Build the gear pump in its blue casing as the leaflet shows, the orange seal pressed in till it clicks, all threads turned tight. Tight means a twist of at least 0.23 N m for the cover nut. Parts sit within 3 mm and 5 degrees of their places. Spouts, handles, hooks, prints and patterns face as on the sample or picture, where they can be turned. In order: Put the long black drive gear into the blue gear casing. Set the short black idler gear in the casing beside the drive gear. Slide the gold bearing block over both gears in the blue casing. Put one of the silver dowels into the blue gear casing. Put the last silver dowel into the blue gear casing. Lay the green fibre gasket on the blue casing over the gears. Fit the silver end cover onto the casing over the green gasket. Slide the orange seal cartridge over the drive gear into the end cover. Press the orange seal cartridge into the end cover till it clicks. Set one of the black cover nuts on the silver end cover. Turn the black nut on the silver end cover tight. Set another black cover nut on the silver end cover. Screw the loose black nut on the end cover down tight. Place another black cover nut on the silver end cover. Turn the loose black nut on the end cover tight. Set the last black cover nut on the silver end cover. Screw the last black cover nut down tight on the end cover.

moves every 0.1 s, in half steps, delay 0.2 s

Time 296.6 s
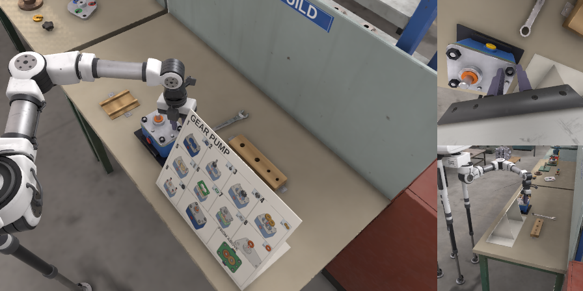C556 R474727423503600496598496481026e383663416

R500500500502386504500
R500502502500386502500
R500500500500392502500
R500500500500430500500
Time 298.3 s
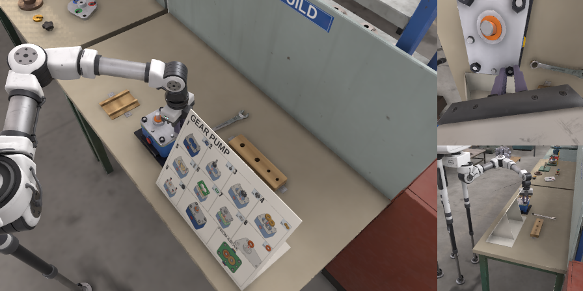C556 R474727423500600500555500583016e385656415

R500500500500614498500
R502500500498614494500
R502500500494614490500
R502500500494614488500
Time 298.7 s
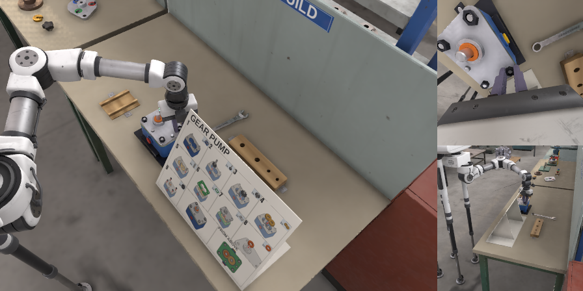C556 R474727423500600500597500523016e385659416

R502500500495616484500
R502498500497614482500e478538501
R502498500497614480505
R502498500499614478500
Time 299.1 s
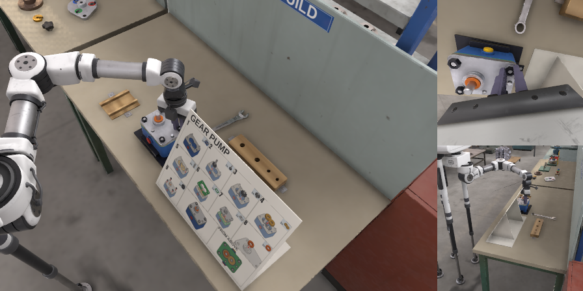C556 R474727423504600494584493446017e382664416

R502496500499614476500
R502496502501612474500
R502496502501612472500
R502496502503612470500
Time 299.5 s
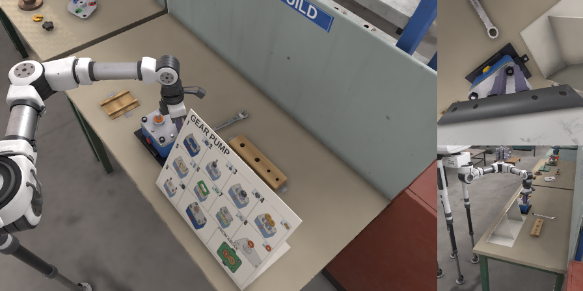C556 R474727423510599487519486403017e379671417

R502498502507612470500
R502498502513612475500
R500500502519610479500
R500500502523610483500
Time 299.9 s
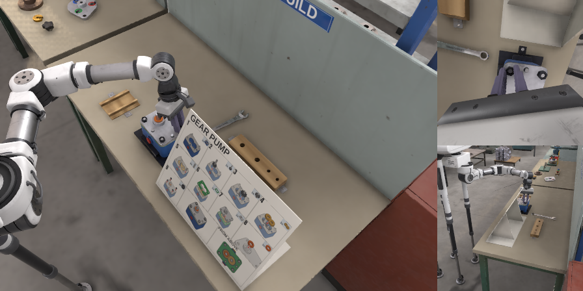C556 R474727422516597480442493419017e377678416

R500500502527612485500
R502500502527612487500
R502502502524612489500
R502502502522614491500
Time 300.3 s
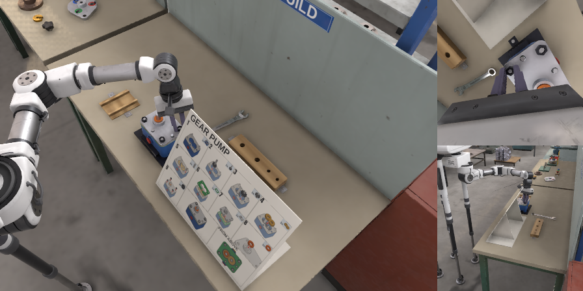C556 R474727422512598484402509484017e379679416

R502504502520614493500
R502504502518614495500
R502504502516606497500
R502506502510570498500
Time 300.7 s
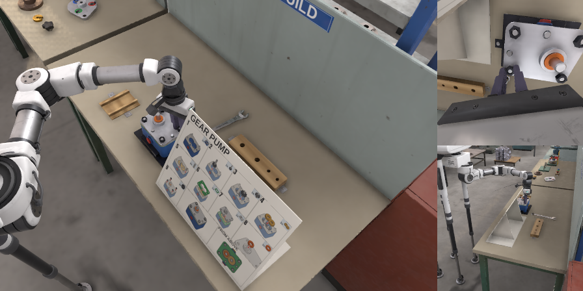C556 R474727422506599491421510560017e381678417

hold
hold
R502504502500500498500
hold
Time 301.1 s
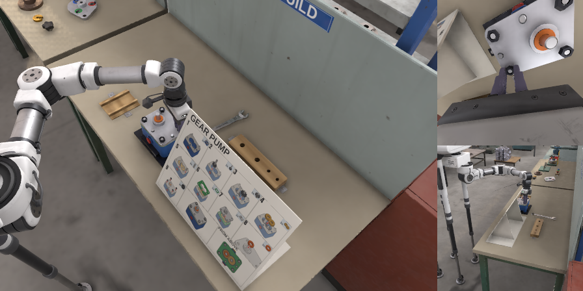C556 R474727423503600495452506587016e383676417

hold
R502504502500498498510
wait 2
R500504500
R500502500500492500500
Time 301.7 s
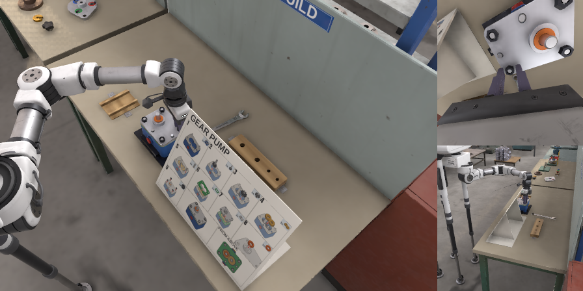C556 R474727423504600495452506587026e383677417

R500500498494456500500
R500498500488414502500e490514498
R500496500482392501500
R500496500480388503500
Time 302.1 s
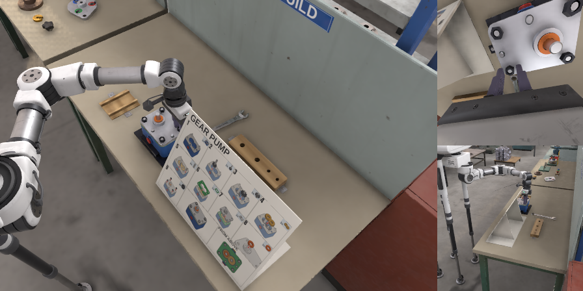C556 R474728423505600493435508576026e382677417

R500500498480386505500
R500498500478386509500
R500500500476388511500
R500500500476388511500
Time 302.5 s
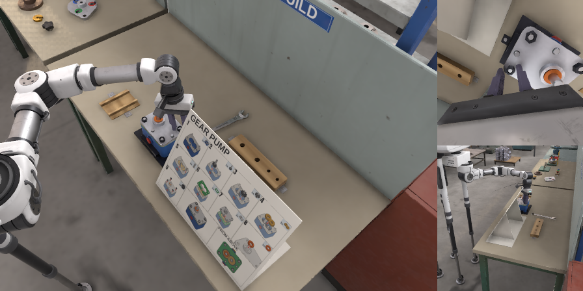C556 R474727423511598487401512506026e380680416

R500500500475390515500
R500498500477390517500
R502498500481388521500
R500500500489388526500
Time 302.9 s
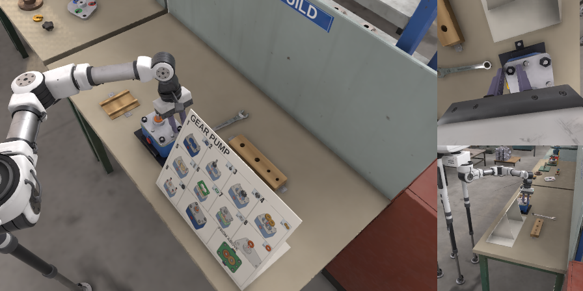C556 R474727423516597480426498433026e377680416

R500500500493388528500
R500502500495388528500
R500502500495388526500
R498502500497388524500
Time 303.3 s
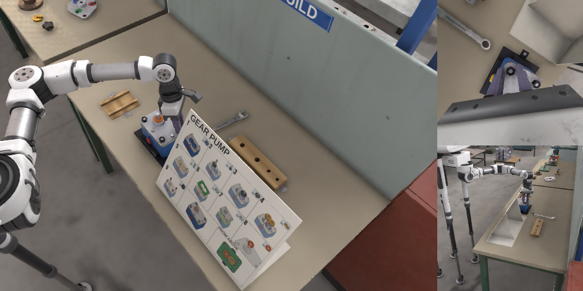C556 R474727423514598484487486402026e378675416

R500502500499388520500
R500502500501386518500
R500502500503386516500
R498504500503386516500
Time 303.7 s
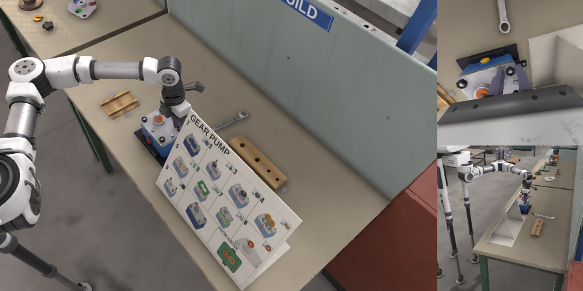C556 R474727423507599492570489429026e380668417

R500502500506386512500
R500500500506384510500e516478497
R500500500504384506500
R500500500500386504500
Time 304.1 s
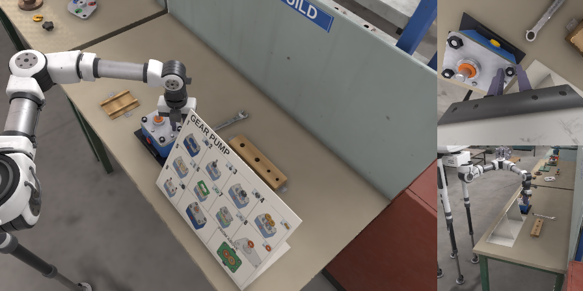C556 R474728423502600499600498501026e383662416

R500498500500386502500
R500500500500392502500
R500500500500430500500
R500500500500472500500
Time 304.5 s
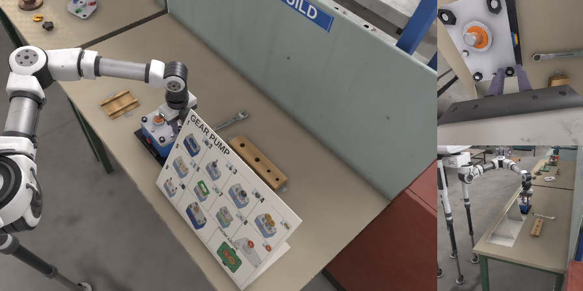C556 R474728423500600500568500573026e385658416

hold
hold
R500500500500500500485
hold
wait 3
